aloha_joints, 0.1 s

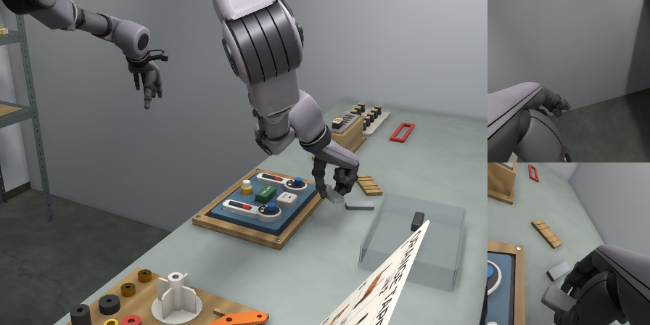R joints -35 26 86 -23 -43 95, 204 -523 68, 0 0 -100, 47 -88 0, 22, tips 15 28 124, 22 64 125, 5 65 125, -12 41 59, -27 38 54. L joints 38 -17 32 151 37 -155, 621 -33 134, 0 0 -100, -100 0 0, 96, tips 15 12 123, 26 -105 124, 5 -106 125, -16 -106 122, -40 -102 103. Torso joints 737. Base. Camera -813 -395 569, 92 6 -40, 7 -100 1
[0.661, -0.300, 0.562, 2.627, 0.643, -2.712, 1.00, 0.015, 0.012, 0.123, 0.026, -0.105, 0.124, 0.005, -0.106, 0.125, -0.016, -0.106, 0.122, -0.040, -0.102, 0.103, -0.606, 0.451, 1.501, -0.397, -0.748, 1.659, 0.23, 0.015, 0.028, 0.124, 0.022, 0.064, 0.125, 0.005, 0.065, 0.125, -0.012, 0.041, 0.059, -0.027, 0.038, 0.054, 0.737, 0.000, 0.000, 0.000]

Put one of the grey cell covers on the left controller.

[0.660, -0.300, 0.564, 2.627, 0.644, -2.713, 1.00, 0.015, 0.012, 0.123, 0.026, -0.105, 0.124, 0.005, -0.106, 0.125, -0.016, -0.106, 0.122, -0.040, -0.102, 0.103, -0.574, 0.399, 1.579, -0.385, -0.717, 1.409, 0.07, 0.017, 0.040, 0.122, 0.021, 0.058, 0.123, 0.005, 0.060, 0.123, -0.011, 0.041, 0.057, -0.027, 0.039, 0.052, 0.737, 0.000, 0.000, 0.000]
